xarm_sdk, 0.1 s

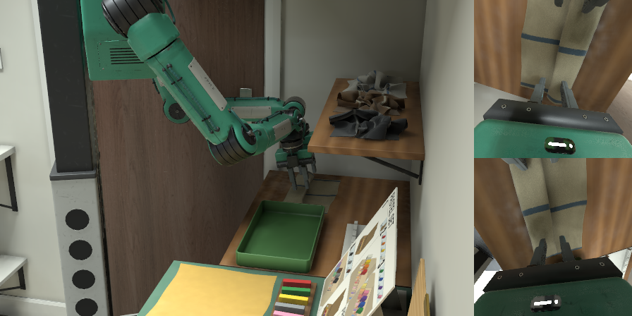R 544 26 855, 20 -8 -98, 91 -36 22, 27. L 595 147 856, 21 -9 -97, -91 35 -23, 32. Base. Camera 113 -1744 1629, 12 93 -35, 99 -13 -1
right.set_servo_cartesian([543.9, 25.6, 854.7, 167.5, -0.2, 68.4])
right.set_gripper_position(212)
left.set_servo_cartesian([594.8, 147.2, 855.5, -166.7, -0.3, -111.0])
left.set_gripper_position(246)
base.move(0.0, 0.0, 0.0)

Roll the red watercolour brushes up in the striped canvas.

right.set_servo_cartesian([531.6, 33.8, 851.9, 171.2, -0.1, 68.4])
right.set_gripper_position(101)
left.set_servo_cartesian([581.0, 150.1, 852.6, -170.4, -0.3, -110.9])
left.set_gripper_position(101)
